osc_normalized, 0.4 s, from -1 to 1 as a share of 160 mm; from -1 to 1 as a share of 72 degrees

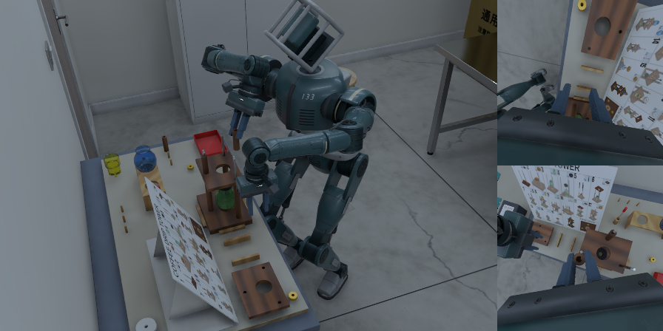R 495 66 375, 50 -1 -86, 0 -100 1, 18. L 589 230 229, 0 0 -100, 87 -50 0, 36. Base. Camera 1401 988 1252, -57 -55 -61, -67 74 -5

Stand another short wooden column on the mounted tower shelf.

[0.109, 0.002, -0.047, 0.010, 0.036, 0.001, 0.82, 0.000, 0.000, 0.000, 0.000, 0.000, 0.000, 0.35, 0.000, 0.000, 0.000]
